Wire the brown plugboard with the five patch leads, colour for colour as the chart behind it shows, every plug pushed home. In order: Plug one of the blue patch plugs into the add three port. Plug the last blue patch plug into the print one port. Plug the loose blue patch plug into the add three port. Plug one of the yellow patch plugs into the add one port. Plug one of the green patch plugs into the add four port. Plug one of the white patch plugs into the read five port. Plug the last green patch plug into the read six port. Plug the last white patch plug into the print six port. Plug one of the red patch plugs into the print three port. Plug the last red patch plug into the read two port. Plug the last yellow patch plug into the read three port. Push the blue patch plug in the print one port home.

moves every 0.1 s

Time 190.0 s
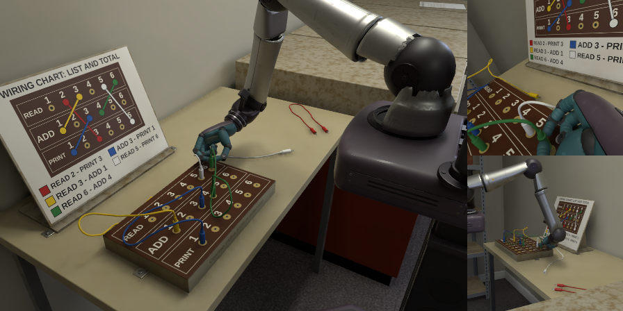C532 R484640462496559419400499504001t518534606i519557608m506544565r490542558l478541553e525533473

Rt500507497i501494497m500501499l500501498
Rt500506498i501495498
Ri501495497m500500499
Rt500506497i501494497m500500499
R501501499500500501500
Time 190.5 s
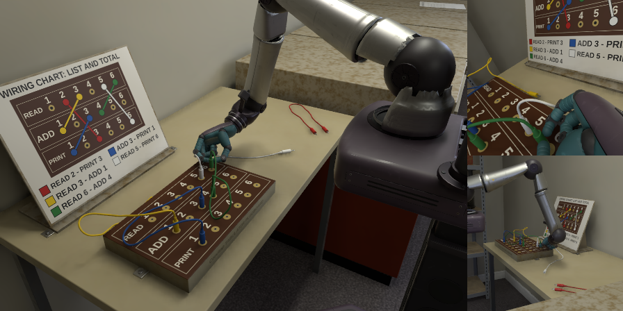C532 R484641462496559419400499504001t518535607i519556608m506545563r490543556l478542551e525533473

R501501501
R501502503
R501503503
R501505502
R501505501
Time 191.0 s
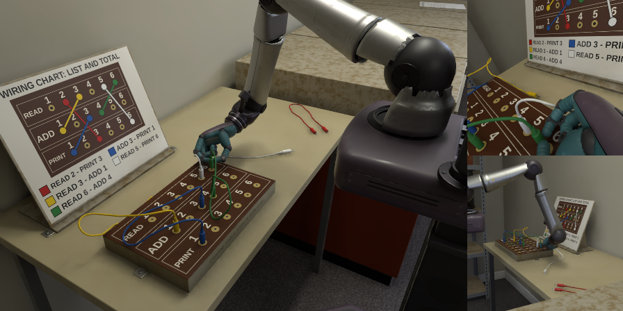C532 R484642463496559419400498504000t518535606i519556608m506545563r490543556l479542550e525534474

hold
hold
Rt500503499i500498499r500500499
Rt500503499i500498499
hold
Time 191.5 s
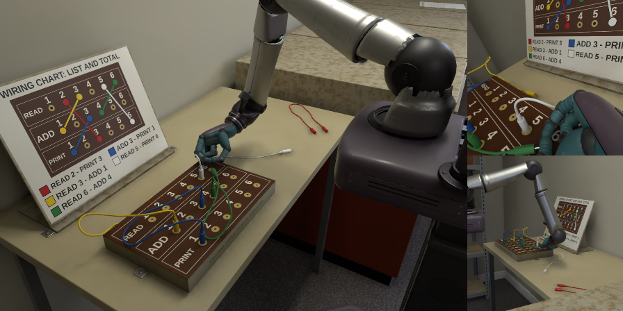C532 R484642463496560420400498504000t518539604i520551606m506545563r490543556l479542550e525534474

Rt500503499i500497499
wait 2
R502500500t500501500i500501500m500500502r499499502l500500503
R502498500499500499500t500495502i499507501m500497504r500499504l500498506
R501493499502499499500t500491503i498511502m500499509r500498508
R501488498507498499500t500491503i499510501m500500506r500499505l500498508
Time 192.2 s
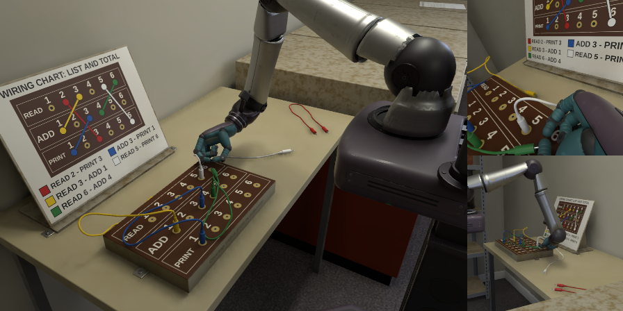C532 R484642464496560420400498504000t518537606i519555607m506543566r490542559l479540553e525533473

R500482497512496500500t500495501m500500503l500499506
R500479497518494500500t500498499i500502500m500500502r500500502
R500479497521493500500m500500504l500500501
R500479496522493500500t500500499r500500502
R501480496522493501500
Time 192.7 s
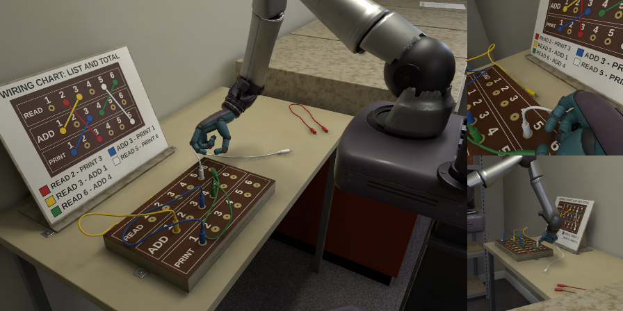C532 R484634463502579439400499496008t517530606i518563608m506543574r490541565l479539560e524517463

R501480496522493502500r500499501
R501480496522493502500
R501480496522494502500
R502481495522494503500
R502481495522494503500
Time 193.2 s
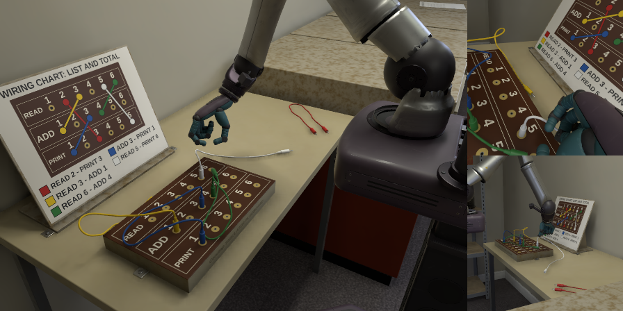C532 R484627463504595468401499486008t517531606i518563608m506543575r490540566l479539560e528501449

R503482494522493504500
R503482493522493504500
R505483491522494504500
R506485490522494505500
R507493488522494506500
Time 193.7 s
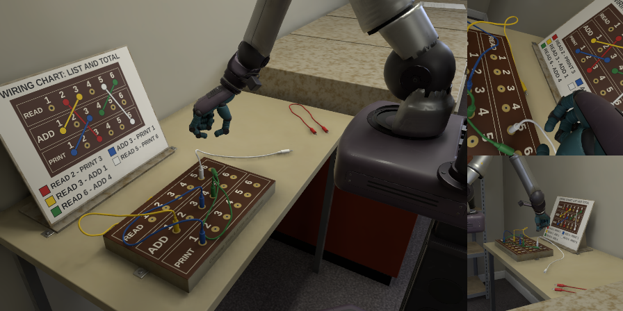C532 R485619461499600502403500476008t517531606i518563608m506543575r490540566l479539560e535490437

R507503488521493506500
R507511489521493506500
R506515491521494506500
R505517493522494507500
R505518495522494508500
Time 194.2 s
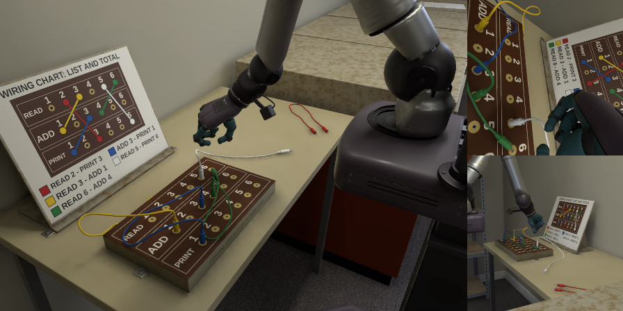C532 R487623457489594532406500467008t517531606i518563608m506543575r490540566l479539560e530490428

R504518497522494508500
R504518498522494509500
R504519498522494509500
R504518498521494509500
R503516499517495508500
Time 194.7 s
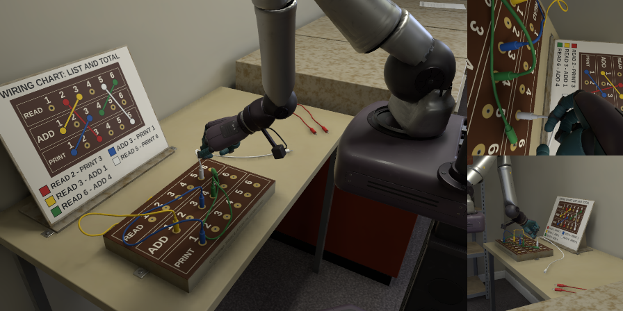C532 R488631457474577558409500458008t517531606i518563608m506543575r490540566l479539560e513506415

R502513500513496507500
R502509500
R502506500504499502500
hold
hold
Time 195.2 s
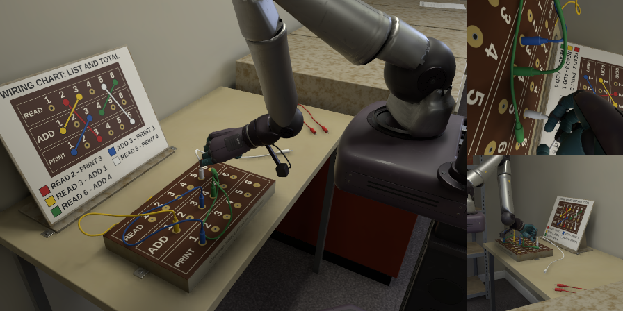C532 R488635457467568566411500455008t517531606i518563608m506543575r490540566l479539560e506516412

hold
R501504502
R501510503499499500500
R501516503
R501518502
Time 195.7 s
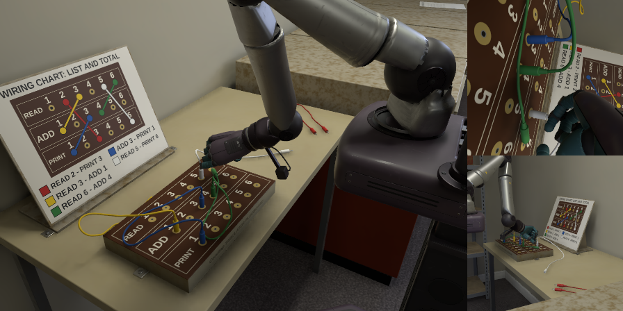C532 R488638457467568565411500454008t517531606i518563608m506543575r490540566l479539560e504520413

R501518500
R500515499
R501512499
R502508501
R503505501
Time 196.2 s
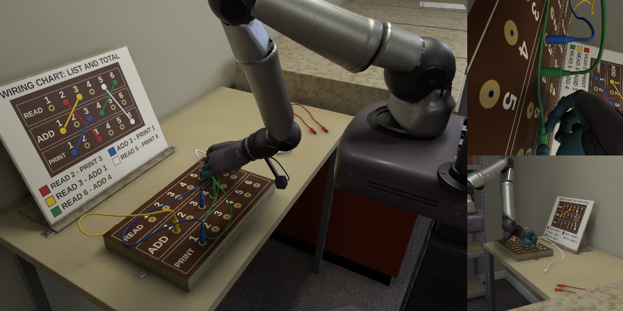C532 R488644457467568565411500454008t517531606i518563608m506543575r490540566l479539560e501527414

R503503501
R503503501
R503503501
R502502501
hold
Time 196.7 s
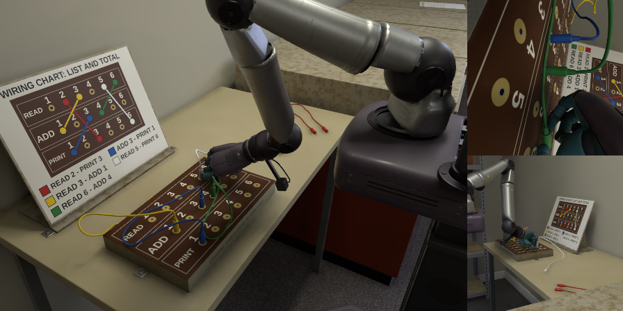C532 R488645458467568565411500454008t517531606i518564608m506543575r490540566l479539560e501528415

hold
R501505500t500505500i500495500
R502508500
R502508500
Ri500496501
hold
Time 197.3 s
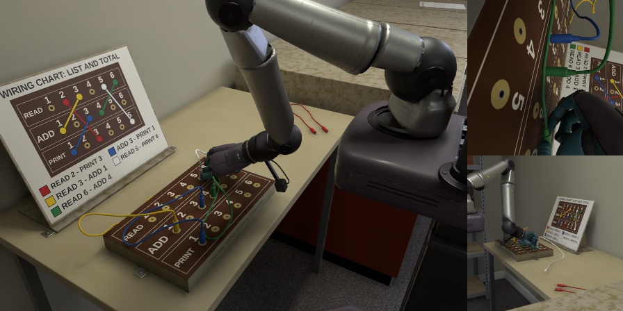C532 R487645457466568565411499454002t516535606i518561607m506543575r490540566l479539560e500529415

Rt501497501
Rt501496501i500496501
hold
R505508501t501498501i500500501
Rt501503499i500497499m500500499r500500499l500500499
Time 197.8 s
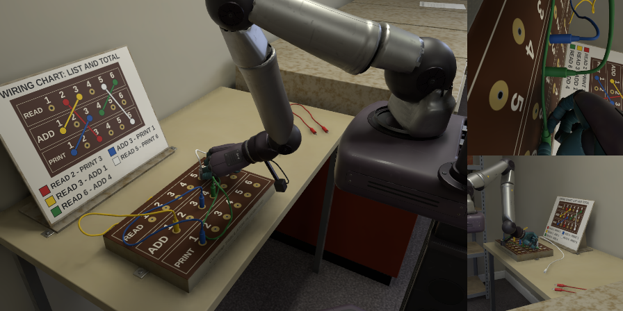C532 R487646457466568565411499454003t516534605i518561607m506543575r490540566l479539560e500529415

Rt502507497i501494497m500500497r500500497l500500497
Rt502509496i502490496l501500497
R505505500m500500497r500500497
R505502500m500500497r500500497l501501497
R505500500m500500497
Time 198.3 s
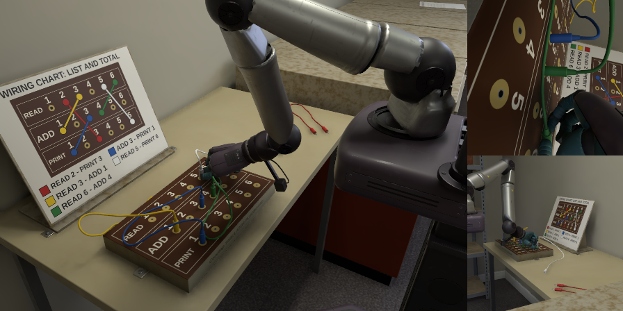C532 R488646457466568565411499454000t517537605i518560606m506544570r490540561l479539555e501529415

R505497500m500500497r500500497l500500498
R504494501i501491497m500500497r500500497l500500498
R503490502501500500500t501508496m500500497l500500498e503493496
R503487502t501506497i501495498m500500497r500501498l500501498e504490495
R503485502500500500500t500503498i500497499m500500497
